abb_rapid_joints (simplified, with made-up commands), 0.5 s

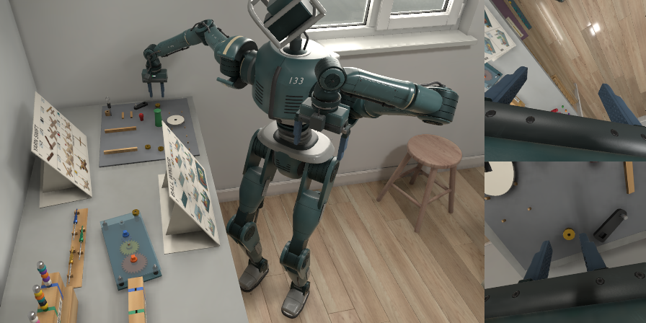R joints 92 129 -122 62 -76 63 -107, -55 -740 865, 0 0 -100, 61 -80 0, 43. L joints 139 57 -105 109 -56 107 -124, 358 260 1249, 0 0 -100, -4 100 0, 110. Torso joints 449. Base. Camera 1227 604 1932, -65 -43 -63, -57 82 2
T_ROB_R: MoveAbsJ [92.3,128.9,-122.0,62.2,-76.1,62.8,-107.0], v10, fine, tool0;
T_ROB_R: g_MoveTo 42.7;
T_ROB_L: MoveAbsJ [138.8,56.9,-104.7,108.8,-56.3,106.7,-124.2], v10, fine, tool0;
T_ROB_L: g_MoveTo 110.0;
Set_torso [448.8];
Set_base [0.0,0.0,0.0];

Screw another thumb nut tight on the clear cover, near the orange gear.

T_ROB_R: MoveAbsJ [100.7,127.0,-129.0,54.1,-76.7,61.8,-108.2], v80, fine, tool0;
T_ROB_L: MoveAbsJ [138.9,56.8,-104.7,108.7,-56.3,106.8,-124.2], v10, fine, tool0;
Set_torso [448.0];
Set_base [0.1,0.1,0.0];
